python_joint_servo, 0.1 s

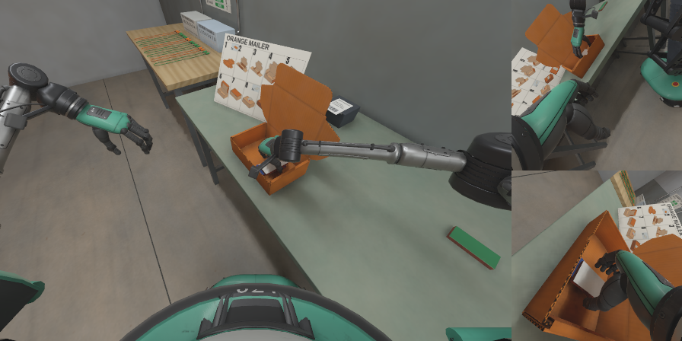R joints 77 38 -96 108 32 -63 47, 506 -60 875, 17 -25 -95, 83 55 1, 70, tips 15 4 124, 21 90 126, 4 88 125, -13 89 122, -27 88 109. L joints 40 52 -13 79 92 -103 -75, 470 371 973, -1 -1 -100, -9 100 -1, 70, tips 14 -4 125, 21 -90 126, 4 -89 126, -13 -90 122, -27 -90 109. Torso joints 291. Base. Head 0 48. Camera 112 0 1339, 61 0 -79, 0 -100 0
right.servo_j([1.349, 0.661, -1.670, 1.884, 0.556, -1.100, 0.816])
right.gripper.move(0.070)
right.move_thumb(0.015, 0.004, 0.124)
right.move_index(0.021, 0.090, 0.126)
right.move_middle(0.004, 0.088, 0.125)
right.move_ring(-0.013, 0.089, 0.122)
right.move_little(-0.027, 0.088, 0.109)
left.servo_j([0.693, 0.916, -0.224, 1.379, 1.604, -1.792, -1.307])
left.gripper.move(0.070)
left.move_thumb(0.014, -0.004, 0.125)
left.move_index(0.021, -0.090, 0.126)
left.move_middle(0.004, -0.089, 0.126)
left.move_ring(-0.013, -0.090, 0.122)
left.move_little(-0.027, -0.090, 0.109)
torso.move(0.291)
base.move(0.000, 0.000, 0.000)
head.move(-0.001, 0.837)

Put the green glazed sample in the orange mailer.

right.gripper.move(0.071)
right.move_thumb(0.016, 0.004, 0.124)
right.move_index(0.021, 0.089, 0.126)
right.move_ring(-0.013, 0.090, 0.122)
right.move_little(-0.028, 0.091, 0.108)
left.move_middle(0.004, -0.089, 0.125)
left.move_little(-0.028, -0.092, 0.109)
